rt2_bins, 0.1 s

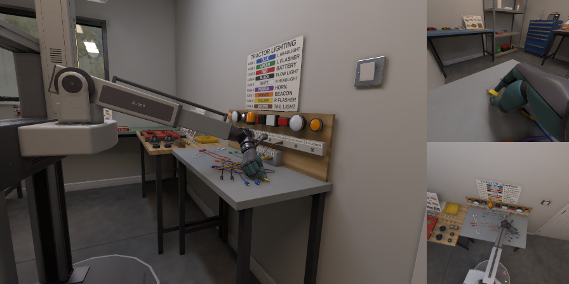R 720 -103 795, 39 -49 -78, -70 -71 9, 0, tips 17 37 122, 16 64 122, 6 36 86, -9 32 78, -18 32 70. Base. Camera 334 -853 1074, 23 96 -17, 97 -23 2

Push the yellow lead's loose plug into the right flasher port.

0 128 128 128 128 128 128 255 128 128 128 128 128 128 128 128 128 128 128 128 128 128 128 128 128 128
